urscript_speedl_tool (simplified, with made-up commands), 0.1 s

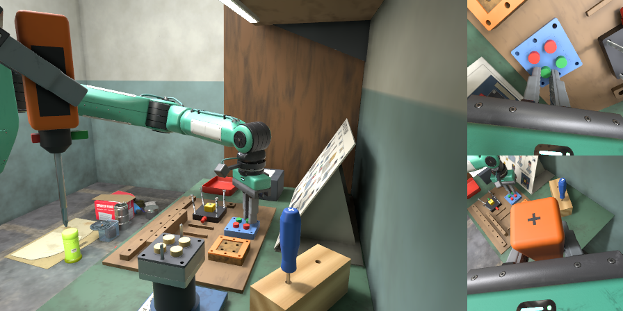R -173 13 323, 63 62 47, 59 0 -80, 42. L 44 344 723, 0 100 1, -47 -1 88, 14. Base. Camera 387, 0 24 97, 100 -1 0

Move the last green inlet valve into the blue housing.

right: speedl(in_tool([0.000, 0.000, 0.000, 0.00, 0.00, 0.00]), a=5)
right: rq_move(181)
left: speedl(in_tool([0.002, 0.000, 0.005, 0.00, 0.00, 0.00]), a=5)
left: rq_move(254)
set_base([0.000, 0.000, 0.00])
